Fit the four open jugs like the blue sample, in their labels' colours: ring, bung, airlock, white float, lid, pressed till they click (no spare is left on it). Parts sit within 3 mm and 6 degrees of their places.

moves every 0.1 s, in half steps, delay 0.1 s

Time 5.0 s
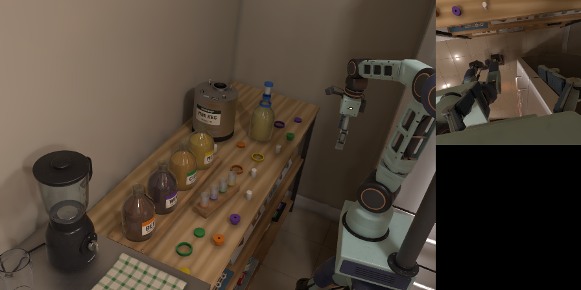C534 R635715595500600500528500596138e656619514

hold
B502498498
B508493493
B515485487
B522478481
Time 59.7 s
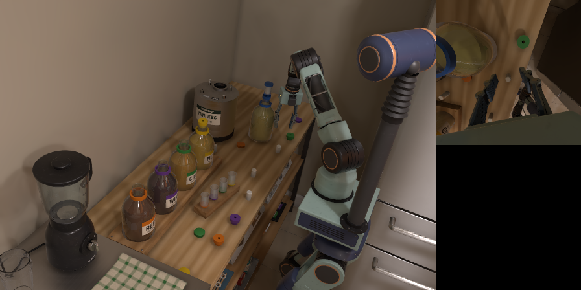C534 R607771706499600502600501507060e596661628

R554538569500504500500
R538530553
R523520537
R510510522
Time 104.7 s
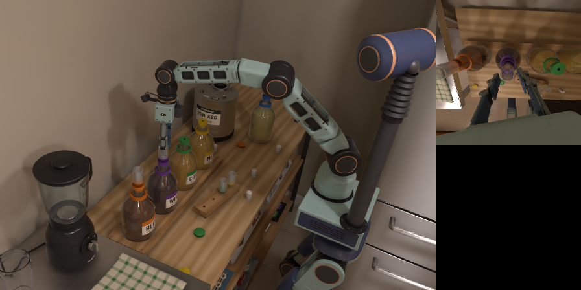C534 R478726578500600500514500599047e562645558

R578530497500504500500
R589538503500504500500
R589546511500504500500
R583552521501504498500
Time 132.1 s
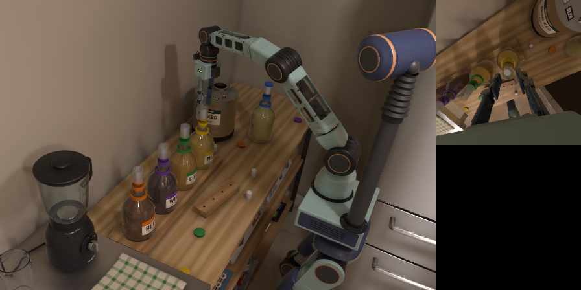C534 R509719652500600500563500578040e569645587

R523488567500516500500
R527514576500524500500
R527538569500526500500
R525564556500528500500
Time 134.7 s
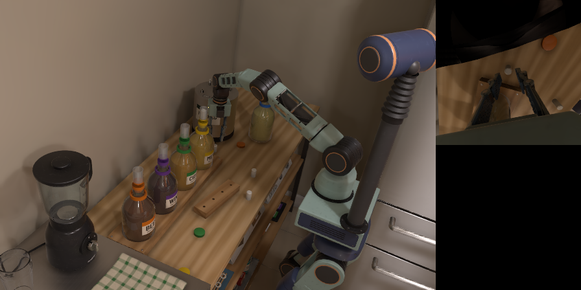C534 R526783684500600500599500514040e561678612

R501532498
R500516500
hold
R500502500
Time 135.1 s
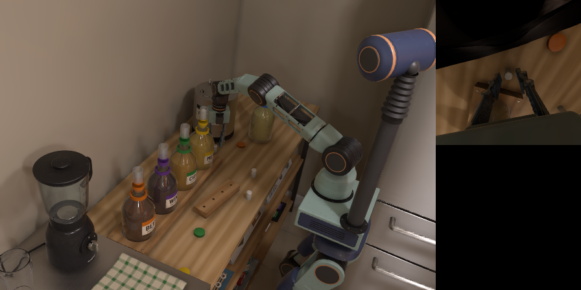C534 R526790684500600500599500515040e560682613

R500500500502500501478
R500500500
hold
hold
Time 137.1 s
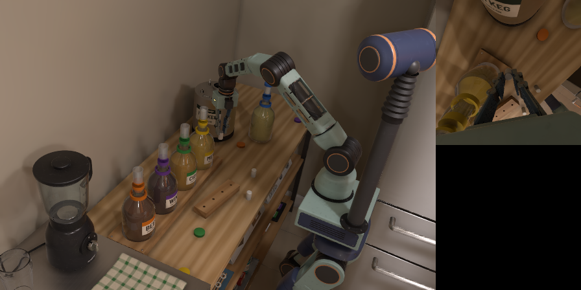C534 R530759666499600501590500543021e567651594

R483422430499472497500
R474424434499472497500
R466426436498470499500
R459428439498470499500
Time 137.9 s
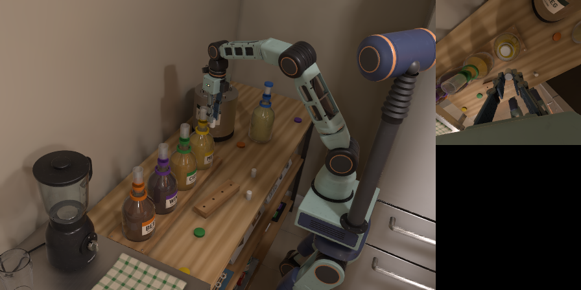C534 R517726638500600501564500577021e576635576

R435444441500472500500
R435450441500472500500
R435458441499478502500
R439468446499484502500
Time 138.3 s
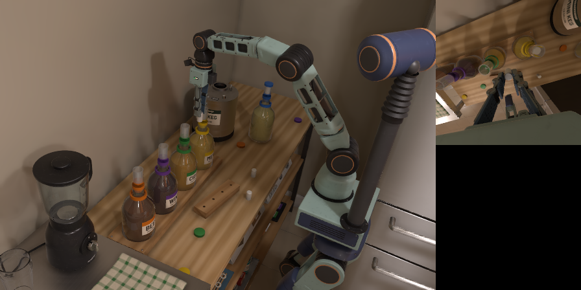C534 R503714625500600501546499589021e573637572

R454480459
R470490473
R485496486
R492498493
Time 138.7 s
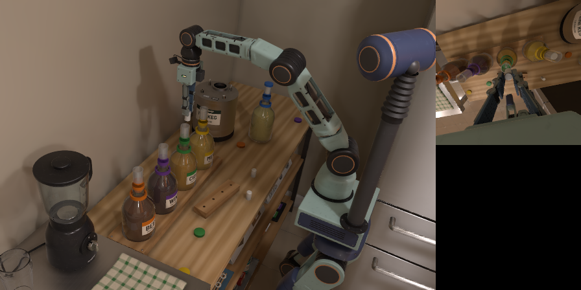C534 R493709615500600501540499592021e569640571

hold
hold
hold
hold
hold
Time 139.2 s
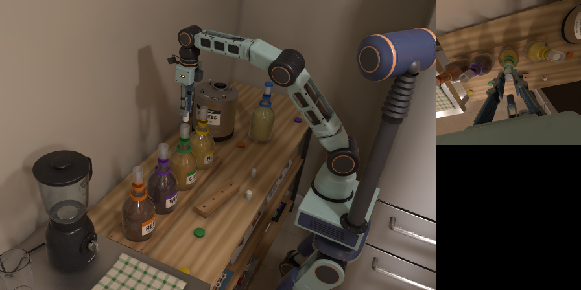C534 R492708615500600500540500592021e568640571

R499524502
R499548502
R500558500
R501550498
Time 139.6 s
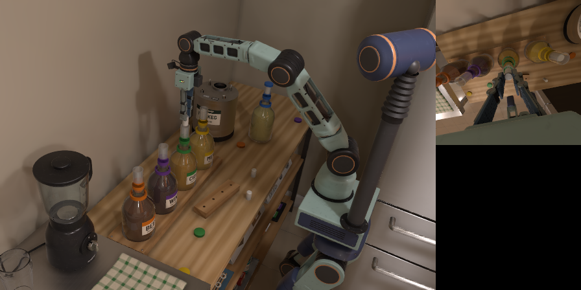C534 R492715615500600500540500592021e568641571

R501532498
R498516499
hold
R500500500500500500519
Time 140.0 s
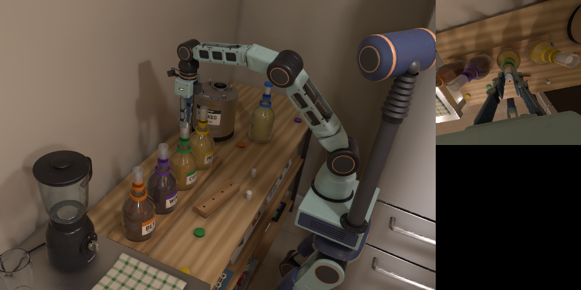C534 R492721615500600500540500592021e567641570

hold
hold
hold
hold
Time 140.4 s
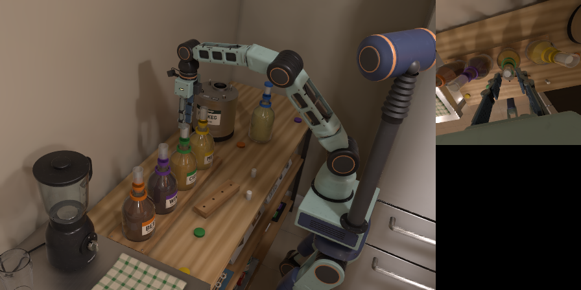C534 R492721615500600500540500592040e567641570

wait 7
R496494491
R492488482
R490490473
R490498473
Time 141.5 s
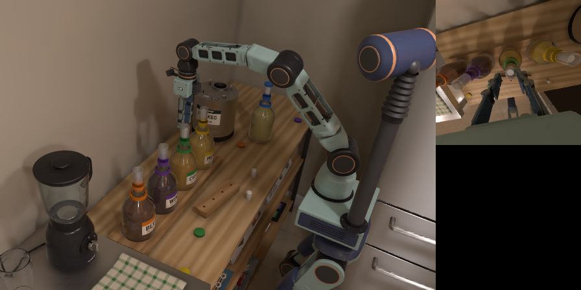C534 R490719612500600500540500592040e567641570

R492504482
R496504491
R499506497
R500510500
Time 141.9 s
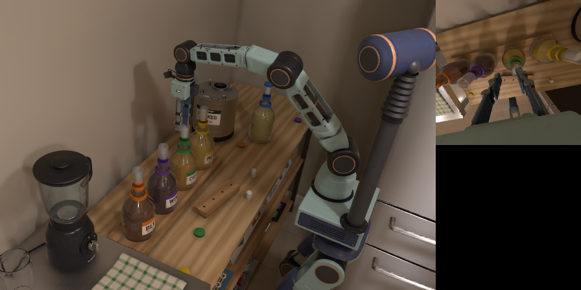C534 R489720609500600500540500592040e567641568

R500512500
R500512500
R500512500
R499512497
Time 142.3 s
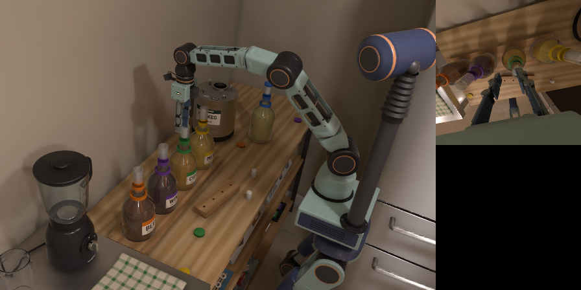C534 R489722609500600500540500592040e566641568

R499510497
R498508499
R500506500
R500506500498498499500
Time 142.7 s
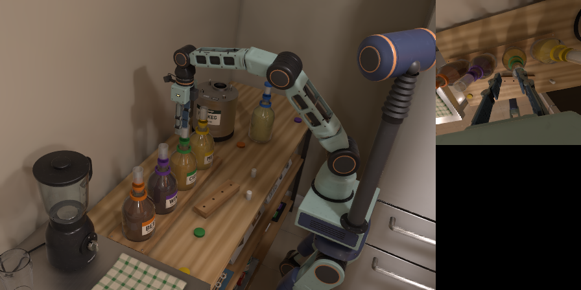C534 R489724608500600501540500592040e566641568

R503506499498490499500
R504506500500480500500
R507506500500472500500
R507506500498466499500e504496500
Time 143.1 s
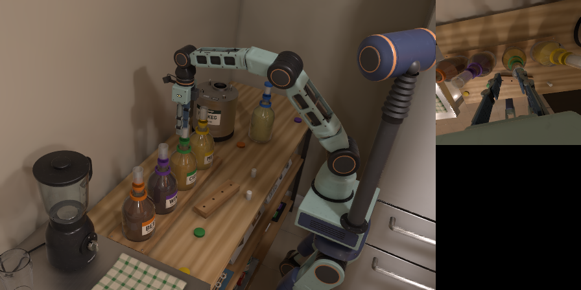C534 R490724608500600501530499595040e567641568

R507506500498462499500
R509506501498462499500
R509506501498462499500
R508506502500464500500
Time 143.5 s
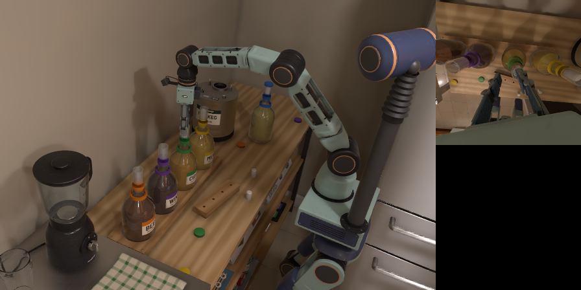C534 R491724608500600501504499600040e568640568

R508506502500468500500
R505506503498474499500
R503506502498484499500
hold
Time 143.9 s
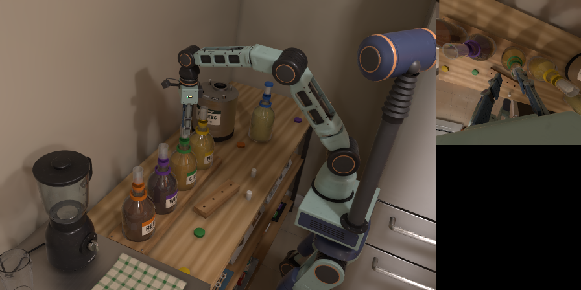C534 R493724609500600501483499598040e570638569

R500502500
R500498500
R500494500
R500488500
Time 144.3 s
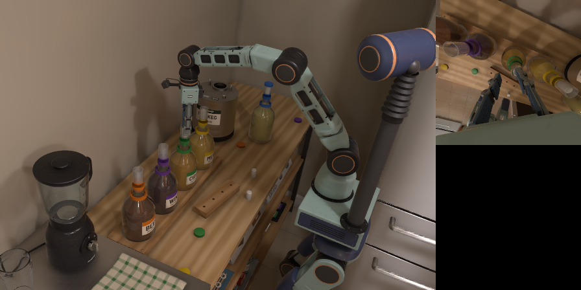C534 R493724609500600500482500598040e570638570

R501484498
R500482500
R499484506
R497488517
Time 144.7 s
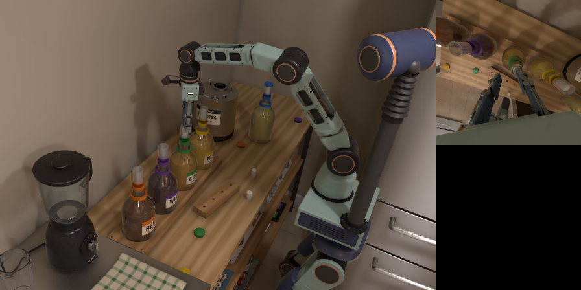C534 R493720608500600500481500598040e571638570

R494494529
R493500535
R495502525
hold
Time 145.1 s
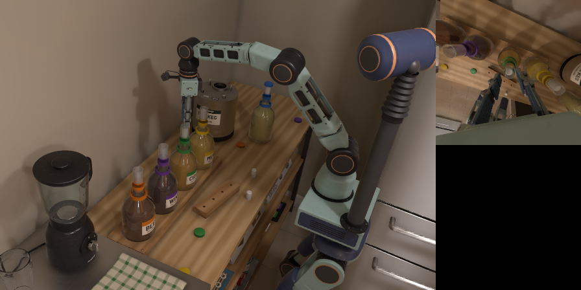C534 R492719615500600500482500598040e569640572

hold
hold
hold
R509490501
R521482501500502500500
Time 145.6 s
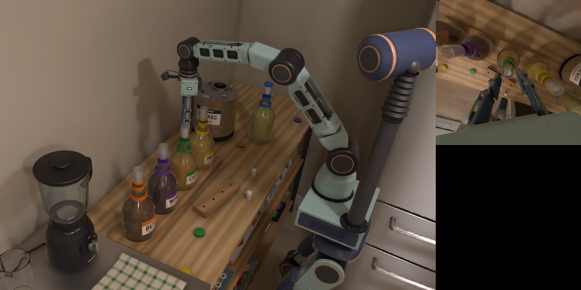C534 R492719615500600500481500598040e568640573

R546492504500508500500
R568514503500516500500
R583536500500522500500
R588550496500526500500
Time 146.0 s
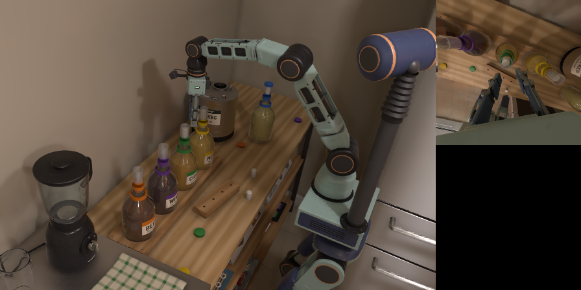C534 R501719615500600500488500599040e576634571

R585562494500530500500
R579568488500530500500
R574574485499530497500
R570578483499530497500
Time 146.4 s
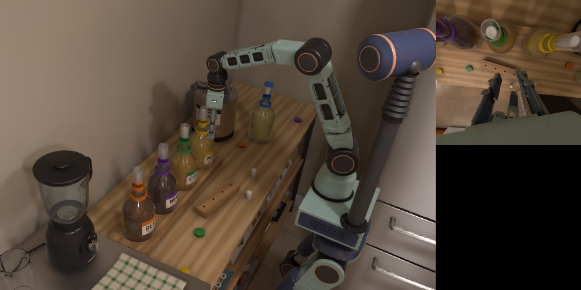C534 R519732614499600500509500600040e587628568

R568582482501528498500e509496489
R568582482500528500500e503498490
R567578481500528500500
R568578482500530500500
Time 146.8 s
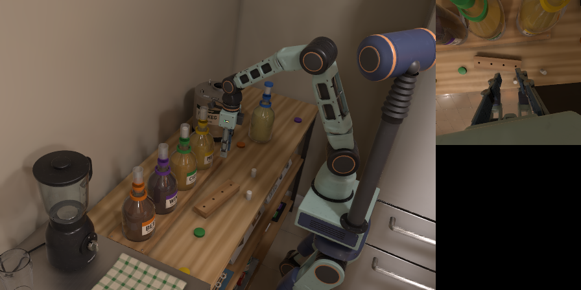C534 R534749610499600500530500595040e589626566

R570576483500530500500
R574574485499528497500
R570570488499524497500
R563564488500520500500
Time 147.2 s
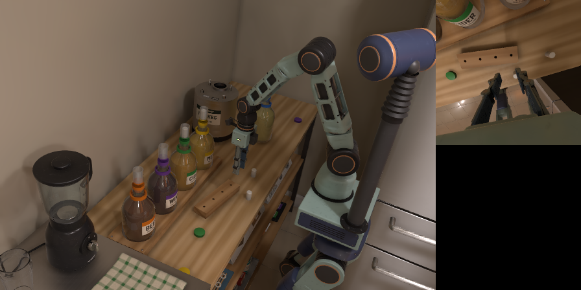C534 R550766606500600500551500586040e588627567

R547548491500512500500
R532532493
R516518496
R506508497
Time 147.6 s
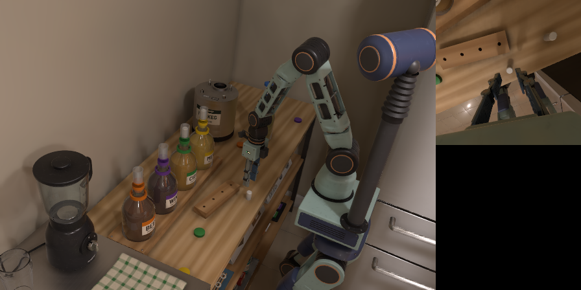C534 R560777604500600500559500581040e585629572

hold
hold
hold
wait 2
R502524501
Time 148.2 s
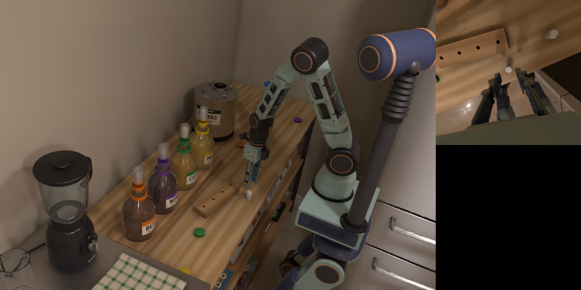C534 R561778604500600500559500581040e584630572

R502548501
R499556502
R497548501
R500530500
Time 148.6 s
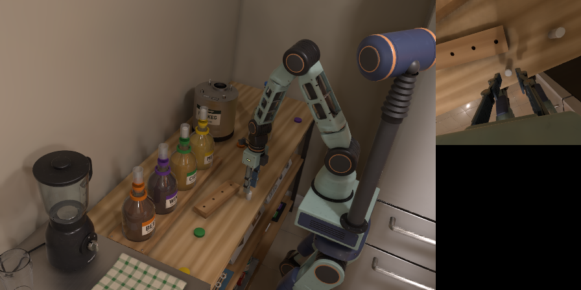C534 R561786604501600500559500581040e578634578

R500514500
R500504500
R500502500
hold
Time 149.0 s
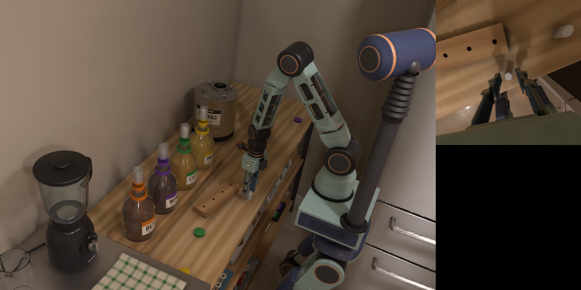C534 R561791604500600500559500581040e576637582

hold
R500500500500500500478
hold
hold
hold
